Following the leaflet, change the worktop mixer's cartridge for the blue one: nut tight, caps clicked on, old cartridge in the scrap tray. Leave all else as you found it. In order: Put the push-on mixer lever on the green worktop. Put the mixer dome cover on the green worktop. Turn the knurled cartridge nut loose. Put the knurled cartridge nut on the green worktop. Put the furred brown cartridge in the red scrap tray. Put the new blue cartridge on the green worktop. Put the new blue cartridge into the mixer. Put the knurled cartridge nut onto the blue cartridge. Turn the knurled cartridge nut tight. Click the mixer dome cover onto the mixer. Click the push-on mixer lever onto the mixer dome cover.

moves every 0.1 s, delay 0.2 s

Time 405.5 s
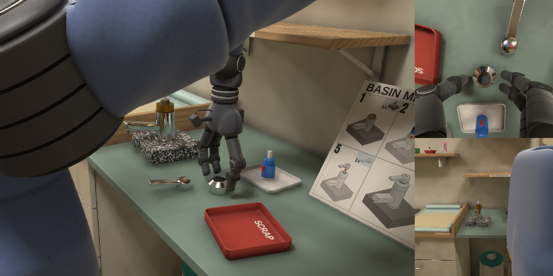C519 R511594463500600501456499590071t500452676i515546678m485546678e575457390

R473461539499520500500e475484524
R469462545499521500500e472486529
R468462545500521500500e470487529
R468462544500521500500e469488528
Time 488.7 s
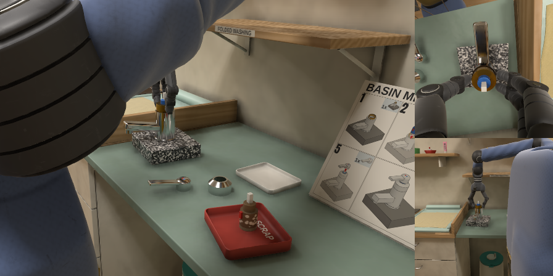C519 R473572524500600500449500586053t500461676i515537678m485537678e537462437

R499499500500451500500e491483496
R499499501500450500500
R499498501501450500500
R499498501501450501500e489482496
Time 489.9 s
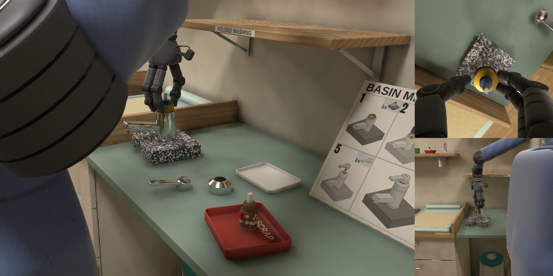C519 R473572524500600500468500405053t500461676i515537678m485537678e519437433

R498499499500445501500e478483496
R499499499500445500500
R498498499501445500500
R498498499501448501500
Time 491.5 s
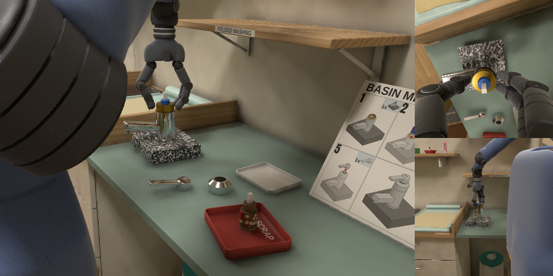C519 R472572524500600500597500526053t500461676i515537678m485537678e499423429

Rt500499500i500498500m500499500
Rt500505499i500497500m500495499
Rt500516496i500489498m500487497
Rt500526492i500482495m500480494
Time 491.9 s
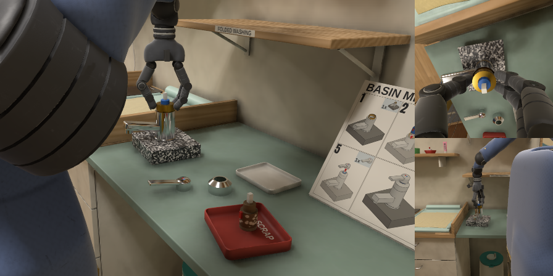C519 R472572524500600500597500525044t500465676i515531678m485532678e499423429

Rt500527491i500481494m500478494
R500499499500505500500i500481494
R500499500500524500500
R500499500500544500500m500478493
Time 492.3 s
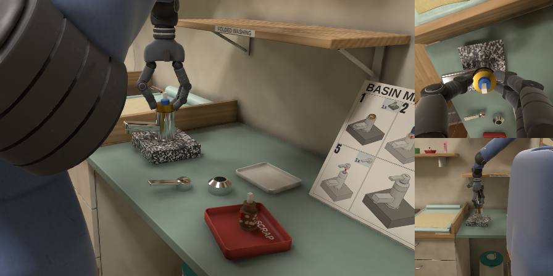C519 R472572524500600500597500523039t500468676i515529678m485531678e499423429

R500499500500553500500
R499499500500554500500e526518506
R499499501500554500500
R499499501500554500500
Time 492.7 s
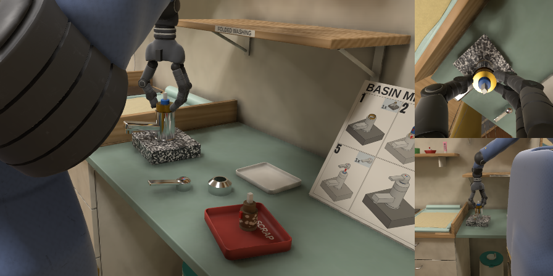C519 R473572524500600500588500453039t500468676i515529678m485531678e510429431

R499499501500554500500
R499499501500554500500e519521507
R499499501499554500500
R499500501499553500500
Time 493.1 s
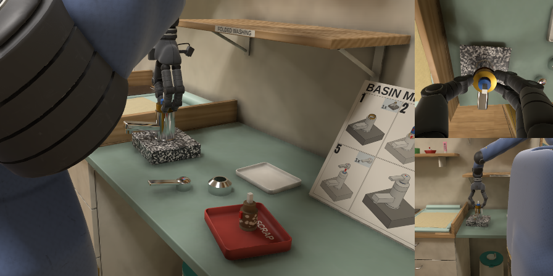C519 R473572524499600500528501404039t500468676i515529678m485532678e520438432

R499500501500552500500
R499500501500552499500e514521507
R499500501500552499500
R498500502500551500500i500479493
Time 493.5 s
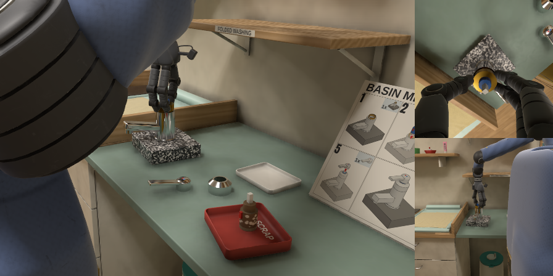C519 R473572524499600500452500412039t500469676i515530678m485532678e528446434

R499500502500551500500e512522506
R499501502499551500500
R499502502499552500500
R499502502500552499500e508520506
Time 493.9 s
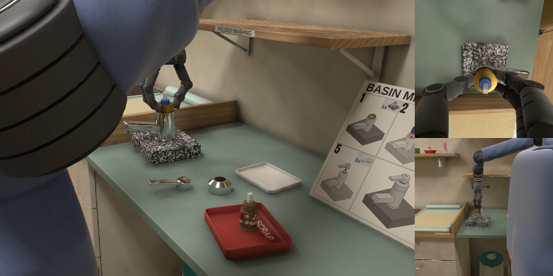C519 R473572523499600500405499470039t500469676i515530678m485532678e534455436

R499503502500551499500
R499504502500550499500
R500504503500549500500e507519505
R500504503500549500500e505517505
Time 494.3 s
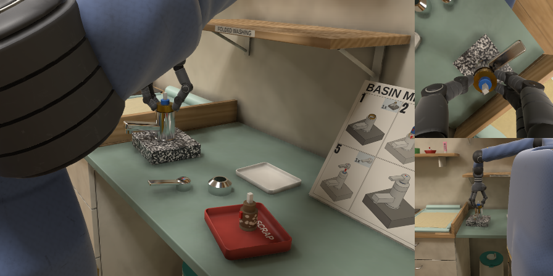C519 R473572523500600500410500544039t500469676i515530677m485532678e538463437

R500504502500547499500e502510503
R500503502500543499500e495493500
R501503502500537500500e490478496
R501503502500531500500t500526491i500481495e489477495
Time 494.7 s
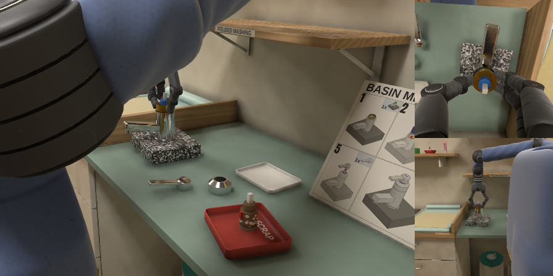C519 R472572523500600500458500591039t500468676i515529677m485531678e539465438

R501503501500522500500
R502503501500512500500e500500500
hold
hold
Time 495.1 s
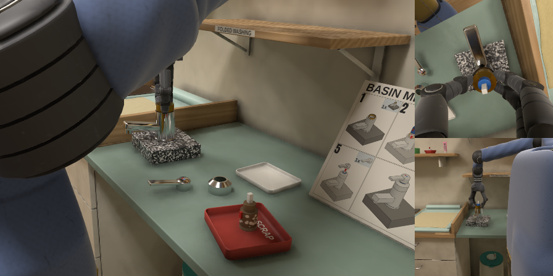C519 R472572523499600500489500599039t500468676i515529677m485531678e536459437

hold
R502503501501511499500e495493499
R501503501500519499500e494492499
R501503501500515499500
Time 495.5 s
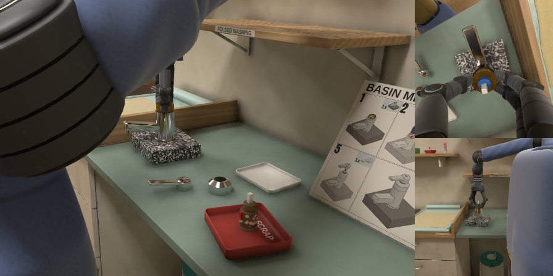C519 R472572523499600500494500600039t500468676i515529677m485531678e535457436

R502503501500507500500
hold
hold
R503501500t500514496i500491498m500489498
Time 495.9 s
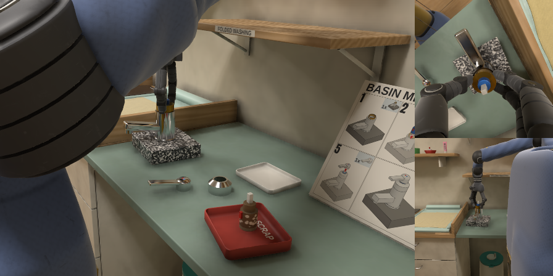C519 R472572523499600500506500600039t500468676i515527677m485531678e534456436

R503500500t500499500i500499500m500499500
R503500500t500499500i500501500m500501500
Rt500498500i500503500m500503500
Rt500498500i500503500m500504500
R499497499t500494500i500509500m500508500
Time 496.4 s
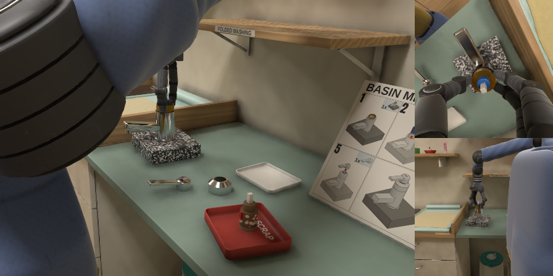C519 R473572523499600500507500600044t500464677i515530678m485532678e534456436

R499486499t500483500i500520500m500516500
R498473499t500486500e495484494
R498465499t500492500i500511500e493479492
R499463498500499500500i500503500e495481491
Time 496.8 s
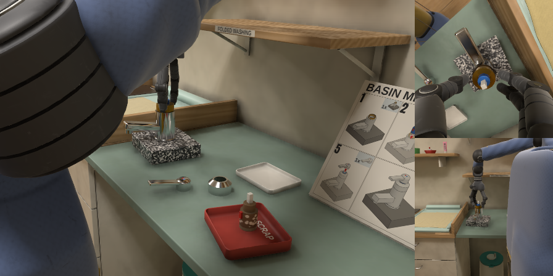C519 R473569523500600500508500600067t500453677i515543678m485543678e534455435

R505470491500496500500e503484487
R513480481500493500500e513486481
R523494467500491500500e528491473
R530507454500489500500e539498468
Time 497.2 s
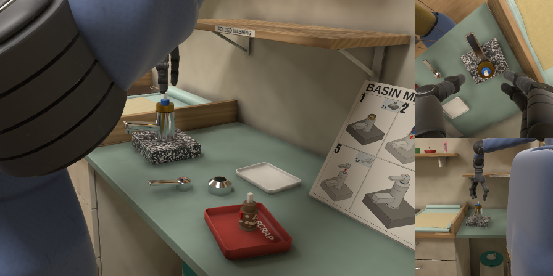C519 R475555519500600501502499600077t500449677i515550678m485549678e535444428

R533519449499488500500e544505467
R532527451499488500500e542510469
R530533454499488500500e539514472
R528535455499488500500e537517473
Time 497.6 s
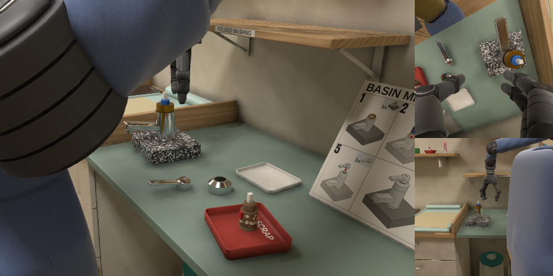C519 R487560502500600501487499599077t500449677i515550678m485549678e547443416

R528536456499488500500e535518473
R529537455499488500500e534519472
R529536456500488500500e533519471
R528535457500488500500e530519471
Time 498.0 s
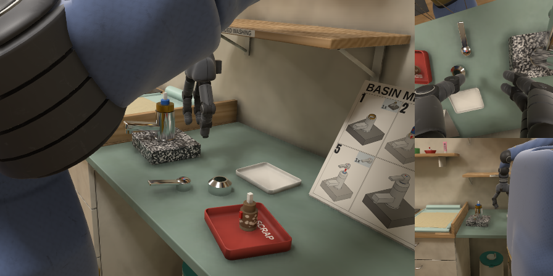C519 R501578479499600501467499595077t500449677i515550678m485549678e567452400

R522529464499491500500
R516521474499493499500
R508510487
hold
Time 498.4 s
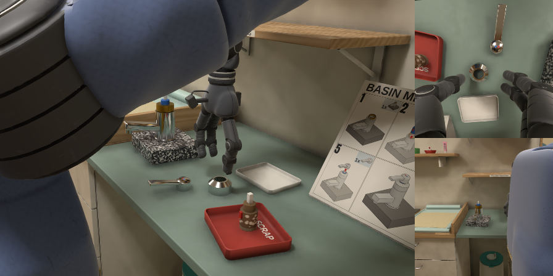C519 R511590464500600501454499589077t500449677i515550678m485549678e577458389

R498499500500500500500
hold
R499502499t500504500i500496500m500496500
R499515500t500512500i500488500m500488500
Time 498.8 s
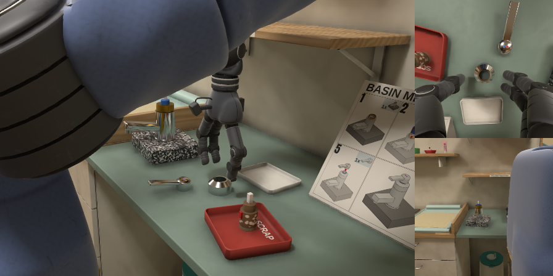C519 R511591463500600501453499588077t500449677i515550678m485549678e577459388

R499528501t500512500i500488500m500488500e503519511
R499528501t500512500i500488500m500488500
R498520500t500511500i500488500m500489500
R498510499t500506498i500495499m500495499
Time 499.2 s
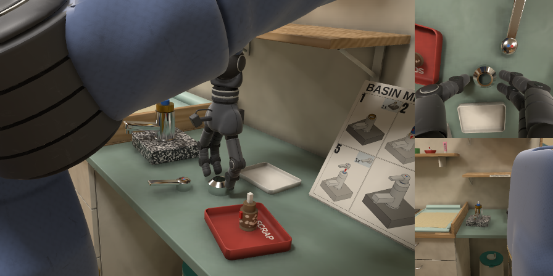C519 R512601463499600500453500588053t500461677i515538678m485537678e578465392

Rt500515495i500490497m500489497
Rt500524492i500483495m500482495
Rt500526492i500481495m500481495
Rt500526492i500480495m500479495
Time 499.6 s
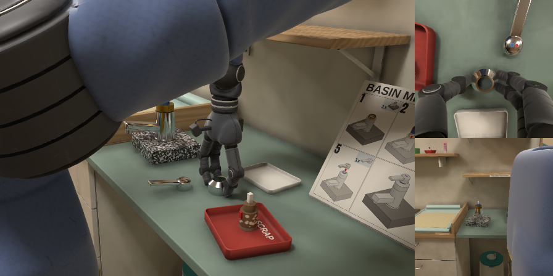C519 R512603463500600501453499588046t500465676i515534677m485534677e579467393

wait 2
R498487500
R498474501
R494463506e492477494
R489459514e486474501
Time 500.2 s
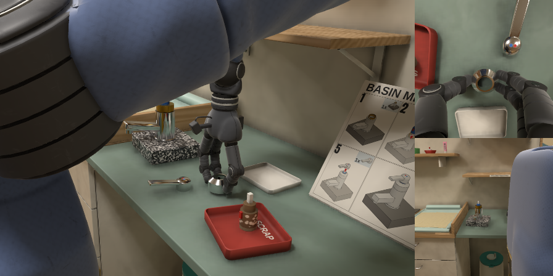C519 R512600463499600501453499588046t500465676i515534677m485534678e579466392

R480458528e479476514
R473460539e473480524
R469461544e468480529
R468461544e467481528
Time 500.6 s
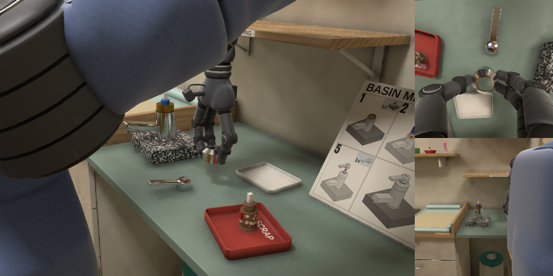C519 R505581474500600501453499588046t500465676i515534677m485534678e570453396

R469461544e466482527
R470462544e465484527
R468463545e462486528
R467468547e460489530
